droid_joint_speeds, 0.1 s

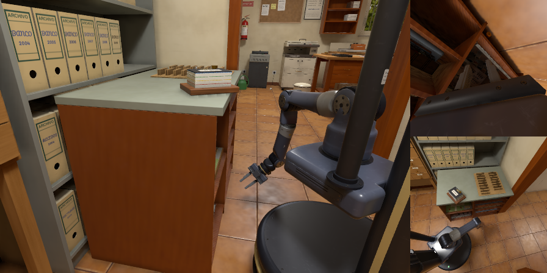R joints 10 106 60 88 46 -35, 525 77 231, 27 68 -69, -74 -30 -59, 35. Torso joints 234. Base. Camera -420 722 968, 85 -36 -38, -39 -92 1

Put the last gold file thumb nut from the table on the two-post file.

[-0.10, 0.00, 0.07, 0.32, 0.20, 0.83, 0.68, 0.000, 0.000, 0.000, 0.00]
